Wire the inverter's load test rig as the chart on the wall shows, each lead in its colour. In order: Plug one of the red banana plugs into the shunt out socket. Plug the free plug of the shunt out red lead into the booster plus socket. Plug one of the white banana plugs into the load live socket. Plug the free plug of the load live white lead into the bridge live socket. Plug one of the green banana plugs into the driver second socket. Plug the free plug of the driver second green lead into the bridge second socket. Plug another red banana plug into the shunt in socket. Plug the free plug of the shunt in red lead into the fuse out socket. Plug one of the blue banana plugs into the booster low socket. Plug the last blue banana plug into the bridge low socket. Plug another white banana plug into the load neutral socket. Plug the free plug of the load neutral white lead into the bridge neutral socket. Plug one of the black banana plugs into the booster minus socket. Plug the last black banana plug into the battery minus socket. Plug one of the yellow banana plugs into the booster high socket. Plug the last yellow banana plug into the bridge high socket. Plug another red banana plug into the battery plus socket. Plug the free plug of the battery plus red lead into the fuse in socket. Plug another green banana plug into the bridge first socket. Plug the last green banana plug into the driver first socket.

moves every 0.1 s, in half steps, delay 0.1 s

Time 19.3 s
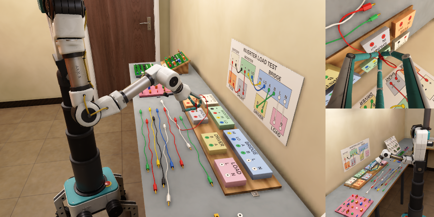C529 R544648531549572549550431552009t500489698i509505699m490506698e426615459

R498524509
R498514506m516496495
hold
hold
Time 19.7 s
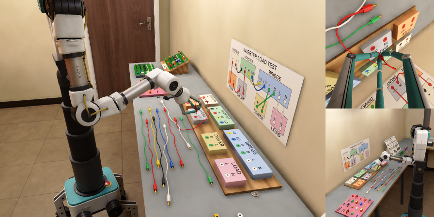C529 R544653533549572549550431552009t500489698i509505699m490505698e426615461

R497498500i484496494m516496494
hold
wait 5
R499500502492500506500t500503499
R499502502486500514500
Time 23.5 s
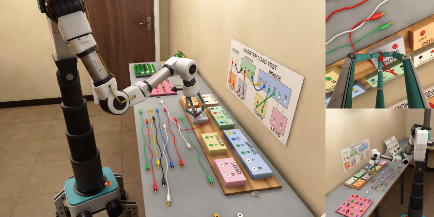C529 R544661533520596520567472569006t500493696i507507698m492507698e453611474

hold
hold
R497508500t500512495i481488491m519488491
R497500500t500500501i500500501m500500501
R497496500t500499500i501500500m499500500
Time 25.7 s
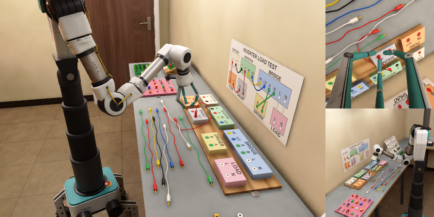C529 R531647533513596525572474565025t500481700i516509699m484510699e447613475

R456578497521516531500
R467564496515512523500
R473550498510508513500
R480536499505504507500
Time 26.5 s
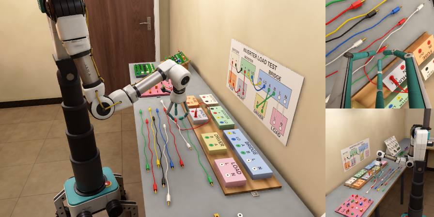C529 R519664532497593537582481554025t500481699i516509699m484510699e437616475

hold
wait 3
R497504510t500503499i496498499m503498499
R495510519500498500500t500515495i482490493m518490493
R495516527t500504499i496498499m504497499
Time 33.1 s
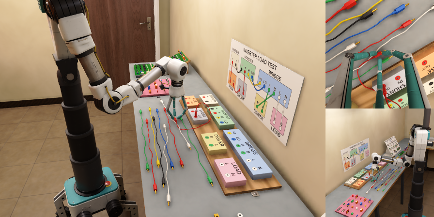C529 R518668541497599514578493562020t500483700i514508700m486508700e444614483

hold
R498504499
R499500494
R499500489
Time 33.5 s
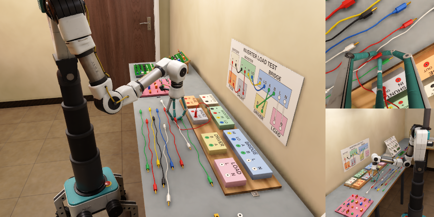C529 R518670541498599514578493562020t500483700i514508700m486508700e444614483

R499498486
R499498486
R500498487
R499498492
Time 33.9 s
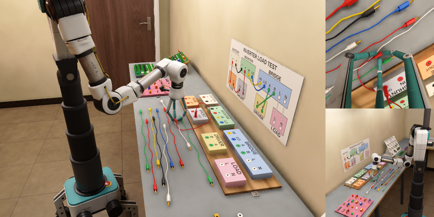C529 R519670539498599514578493562020t500483700i514508700m486508700e444614482

hold
hold
hold
R497494500i500500499
R497478497503500500500
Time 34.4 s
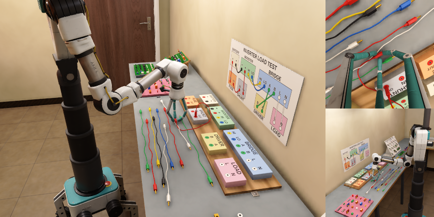C529 R519670538498599514578493562020t500483700i514508700m486508700e444614481

R499460492510500501500
R501452477526500503500
R504456464539500506500i500500501
R504474454539500506500
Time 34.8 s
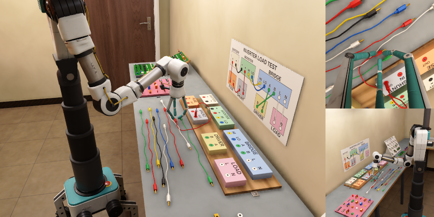C529 R519665537497598521578489561020t500483700i514508699m486508700e443615480

R506492455530500504500
R504504464
R502510476
R499508486503500500500
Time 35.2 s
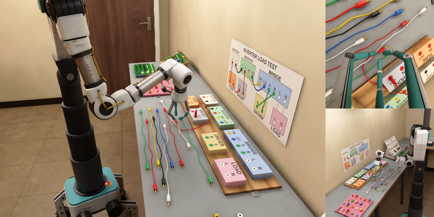C529 R520663531494593536579482559020t500483700i514508700m486508700e440615474

hold
hold
R497498500
hold
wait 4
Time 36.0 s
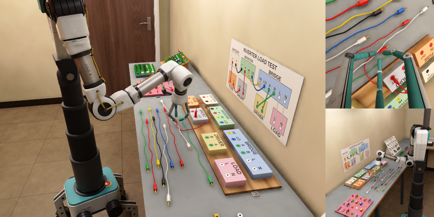C529 R520664530494593537579481559020t500483700i514508700m486508700e439615472

R497502510500502500500
R495508519
R491514529500504500500
R490518534500504500500
R491520529500504500500
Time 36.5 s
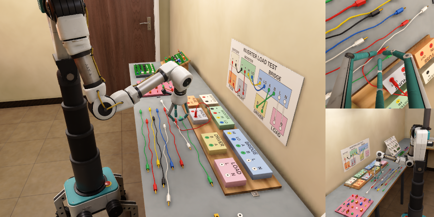C529 R519666533495593537579481558020t500483700i514508700m486508700e439615474

R494522523
R496520515500502500500
R496516507
R497514503
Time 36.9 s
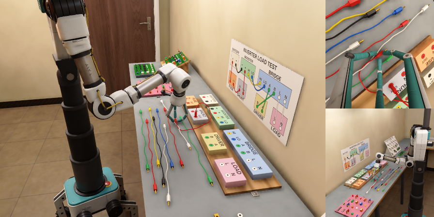C529 R519670536495593537580482557020t500483700i514508700m486508700e438616476

R497512503
R496508507
R497506513
hold
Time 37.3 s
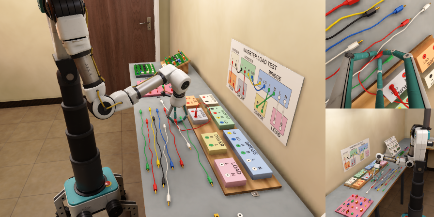C529 R519671537495593537580481556020t500484699i514508700m486508699e438616476

Ri500501500
Rm499501500
R495504506m498501500
Rt500499501i501502501
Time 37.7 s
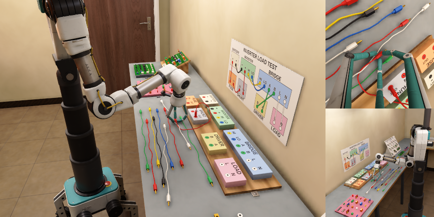C529 R519671537495593537580482556018t500484699i514507699m487508699e438616477

hold
Rt500498501
hold
Ri501502501
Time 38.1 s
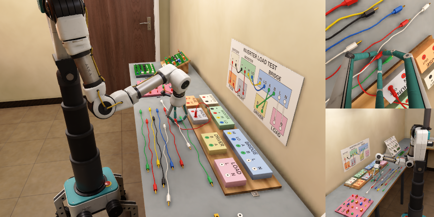C529 R519671538495593537580482557019t500485699i514508699m486508699e438616477

R496506505t500497501m498501501
hold
R495508506i501501501
R496508507t500497501
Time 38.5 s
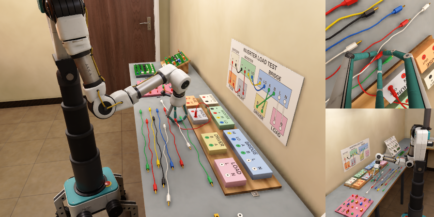C529 R519671538495593537580482557020t500484699i514509700m486508699e438616477

hold
R495508509t500496501
hold
Rm498502502
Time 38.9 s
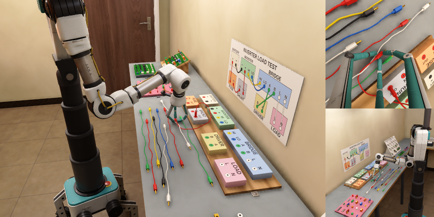C529 R519671538495593537580482557020t500484699i515509700m486508699e438616477

Rt500497502
hold
Rt500497502i499500500m499501502
R495510506507500501500t500504500i499499499m504498500
R495510506514500502500t500505500m505497500
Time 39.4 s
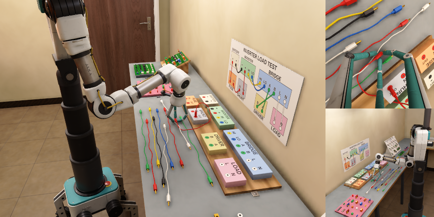C529 R519671538496593537580482557021t500484699i515509700m486508700e438616477

R495512506523500504500m505496500
R496512505529500503500t500499500i498498499m501498499
R496512505524500502500t500508497i488493496m511492495
Rt500515494i478487491m520486490
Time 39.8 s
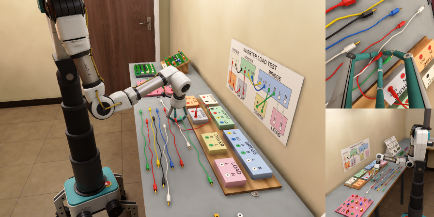C529 R519671539494589545581477555015t500488699i514508699m490508700e437616476

R496510505507500501500t500519493i475485489m525483488
R496508505t500517494i478487490m522484489
R497504503t500518494i478488490m519484490
R496500502
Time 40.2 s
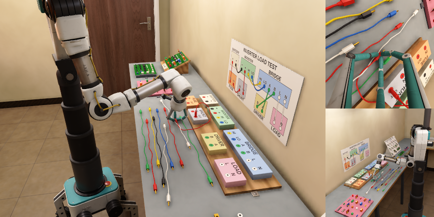C529 R519671539494586551581474553007t500490697i510505698m496507697e436616475

R496492502
R496480502e501500506
R497468503
R497454503
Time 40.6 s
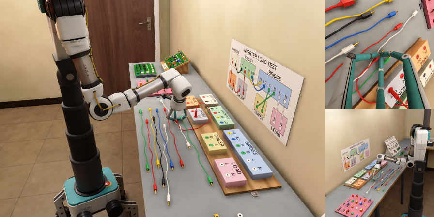C529 R518671540494586551581475553002t500493697i506503697m496508698e436616475

R499456502t500511496i486492493m517485491
Rt500508497i490494495m513487493
hold
hold
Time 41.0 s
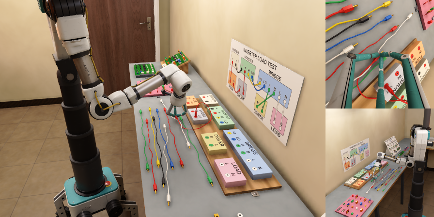C529 R518665540494586551581474553002t500493697i505503697m496508699e436616476

R497496500
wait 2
R497508500
R497520500
R497528500
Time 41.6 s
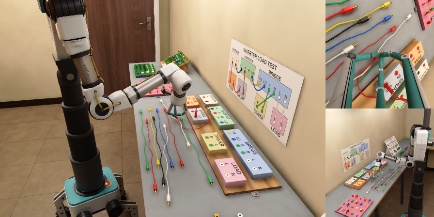C529 R519664540494586551581474553002t500492697i505503697m496508699e436616476

R497528500
R499522502
R497518500
hold
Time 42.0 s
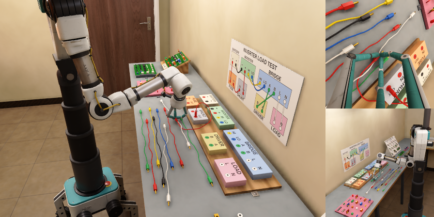C529 R518669540493586551581475553002t500492697i505503697m496508699e436616476

hold
Rt500510497i488494495m514487492
Rt500512496i486492494m516485491
Rt500514495i483491492m519484489
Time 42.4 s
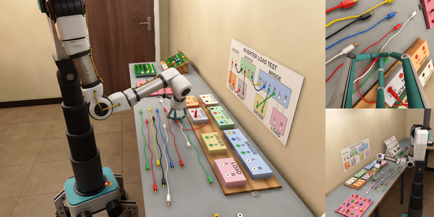C529 R518670540494586551581474553002t500492697i505503697m496508698e435616475

Rt500515494i482490491m520483488
R497498500
hold
hold
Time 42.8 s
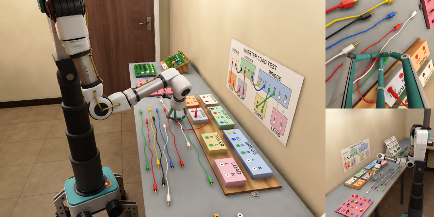C529 R518670540494586551581474553002t500493696i505503697m496508698e435616475

hold
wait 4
R499498502
Rt500514495i483491492m519483489
Rt500506498i492496496m510489494
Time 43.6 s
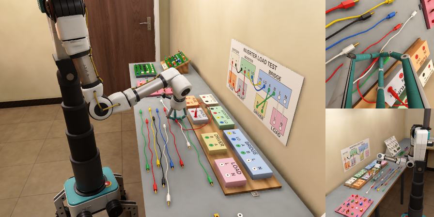C529 R518670540494586551581474553002t500493696i505503697m496508698e435616475

Rt500494502i505503501m495497499
Rt500487503i512507503m487502501
Rt500487503i514509503m485503501
Rt500490502m486505502
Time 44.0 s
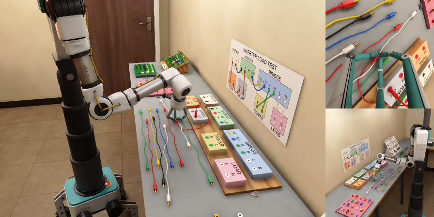C529 R518670540494586551581474553010t500487698i509505697m492507698e435616475

Rt500498501i503502501m496502501
Rt500501500m501500500
Rt500504499i497498499m504498499
Rt500501500i499499500m501499500
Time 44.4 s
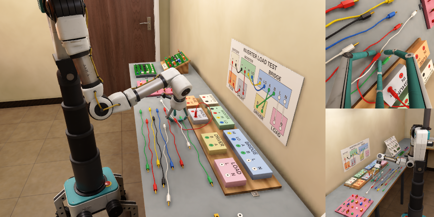C529 R518670540494586551581474553030t500479700i518511700m481511700e435616475

hold
Rt500498500
hold
hold
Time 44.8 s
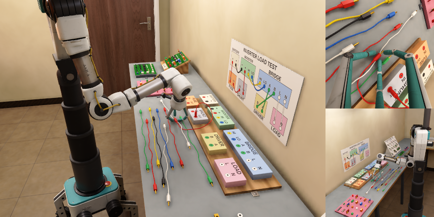C529 R518670540494586551581474553028t500480700i517510700m482510700e435616475

hold
hold
R498478499498498499500
R501460496496496499500
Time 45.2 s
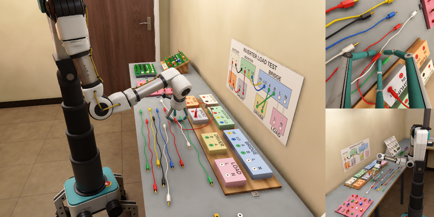C529 R518670540494586551581474553028t500479699i518510700m482510700e435616475

R506448484487484497500
R509454476478476495500
R511472468475472495500
R513492466478476495500
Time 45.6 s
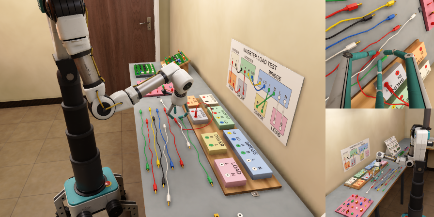C529 R519664538492588546577476559028t500479699i518510700m482510700e439615474

R509504471486484498500
R505508478
R502506486
hold
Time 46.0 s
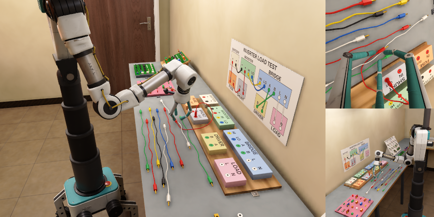C529 R521664532489592536570481569028t500479699i518510700m482510700e445613471

hold
hold
hold
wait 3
R499498507488500495500i499500500m501500500
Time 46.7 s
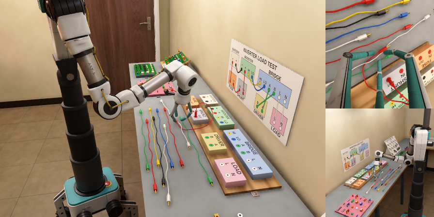C529 R521665531489593536570481569028t500479699i518510700m482510700e445613471

R501500514478500492500t500511497i486492495m514493495
R502500523465500489500t500502500i498499500m502499500
R502502525461500488500t500507498i491495497m509495497
R502504525457500485500t500518493i478487490m522487490
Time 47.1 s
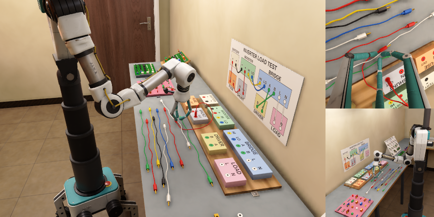C529 R522666532492596525569487571014t500485698i511506698m489507698e447613472

R502506523457500485500t500499501i503502501m497502501
R502510517466502487500
R501514514476502491500i510507504
R501514508487500494500
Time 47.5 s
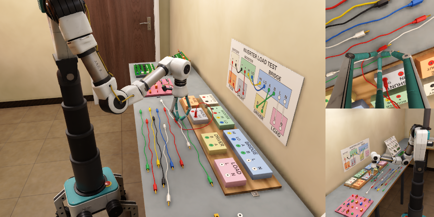C529 R523667534499600504569498572016t500485699i512507698m488507698e450612478

R498514506
R499510502
R496508502
R494504501500500500500
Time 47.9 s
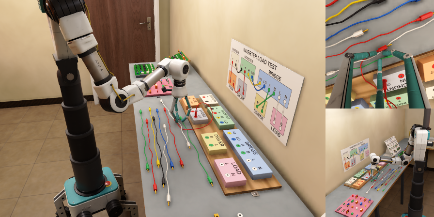C529 R523670534501600500569499573020t500483699i514508699m485508699e451612479

R488502498
R484500497
R480498496
R480498496
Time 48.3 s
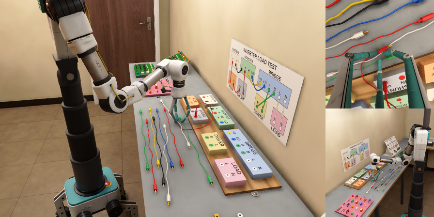C529 R522670534501600500569500573020t500483699i514508699m485508699e450612479

R481498495
hold
hold
hold
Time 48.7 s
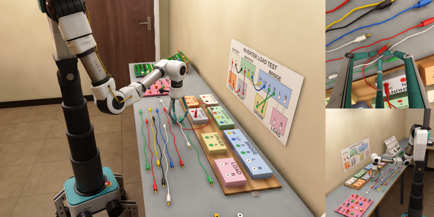C529 R520670533501600500569499573020t500483699i514508699m485508699e448613478

hold
R497480500502500501500
R497466497506498502500
R499458494522494508500
R499462489538488514500
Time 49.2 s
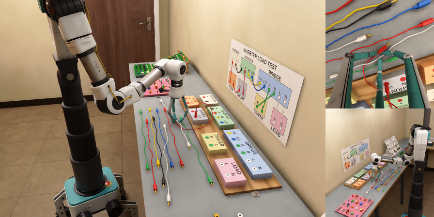C529 R520669533500600501569499573020t500483699i514508699m485508699e448613478

R502466486550486518500
R501468483554484519500
R500480482543488515500
R497494482529492509500
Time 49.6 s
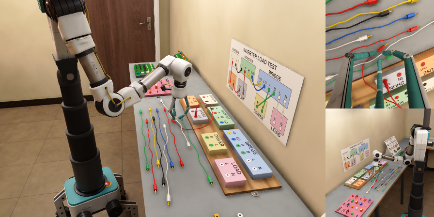C529 R519664533493598519565490575020t500483699i514508699m485508699e447613472

R496506483515496504500
R493510486
R494508492
hold
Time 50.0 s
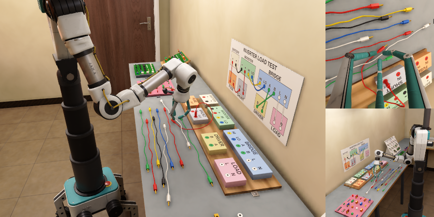C529 R519663531486593534562481576020t500483699i514508699m485508699e446613469

hold
hold
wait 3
R495504509500496500500
R493510518500494500500
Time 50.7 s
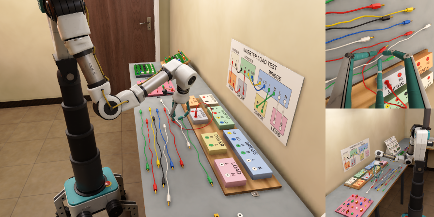C529 R518664530486593534562481576020t500483699i514508699m485508699e446613468

R489518525500490500500
R488522529500488500500
R489524525500490500500e503500515
R490524518500492500500
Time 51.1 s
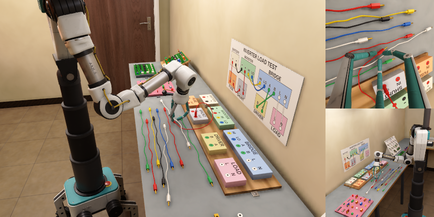C529 R517667534484593534558481579020t500483699i514508699m485508699e446613470

R494520510
R495518506
R496514505
R495512503
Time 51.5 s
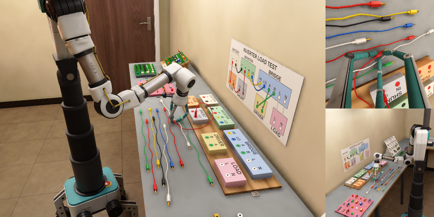C529 R517670536483593533556481580020t500483699i514508699m485508699e446613471

R494508508
R490508512
Rm500500501
hold
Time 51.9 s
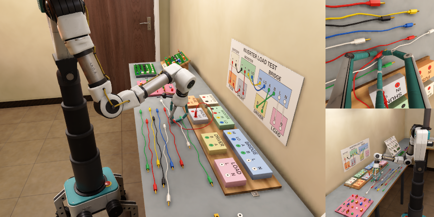C529 R516671537483593534556481580020t500483699i514508698m485508699e446613472

Ri500500501
R493506505
hold
Ri500500501
